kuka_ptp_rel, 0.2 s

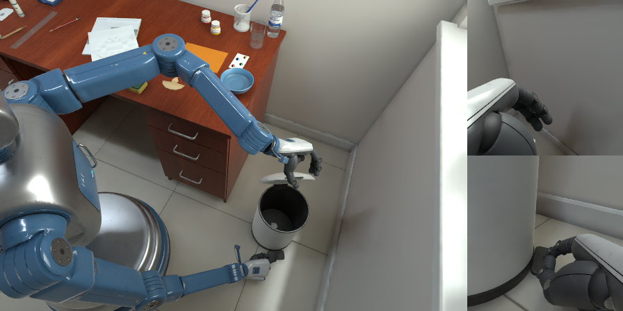R joints 13 9 -7 42 -157 6 -152, 741 -298 10, 32 38 -87, 85 -52 8, 0, tips 46 111 134, 41 156 172, 7 57 91, -14 54 83, -31 53 77. L joints 94 10 -95 86 47 -63 114, 856 -213 734, 20 -49 -85, -96 -26 -8, 66, tips 21 -23 176, 34 -110 178, 9 -110 178, -14 -57 93, -30 -55 84. Torso joints 23. Camera 405 -529 1596, 24 48 -84, 92 -38 5

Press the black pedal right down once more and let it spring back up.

R: PTP_REL {A1 -0.76, A2 -0.30, A3 1.27, A4 1.84, A5 -0.98, A6 1.21, A7 -0.14}
L: PTP_REL {A1 0.25, A2 0.48, A3 0.15, A4 1.02, A5 0.06, A6 -0.50, A7 0.27}
